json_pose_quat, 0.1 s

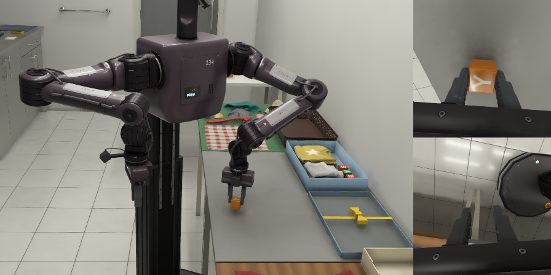R 282 -341 1011, 0 0 -100, -94 34 0, 30. L 236 109 846, 0 0 -100, 82 57 0, 34. Base. Camera 1364 -986 1705, -72 60 -37, 63 78 4
{"right": {"position": [0.282, -0.341, 1.011], "rotation": [0.000, -0.574, 0.819, 0.001], "gripper": 0.030}, "left": {"position": [0.236, 0.109, 0.846], "rotation": [0.000, -0.464, -0.886, 0.000], "gripper": 0.034}, "base": [0.000, 0.000, 0.000]}

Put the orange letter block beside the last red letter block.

{"left": {"position": [0.241, 0.125, 0.861], "rotation": [-0.001, -0.416, -0.909, -0.001], "gripper": 0.029}}
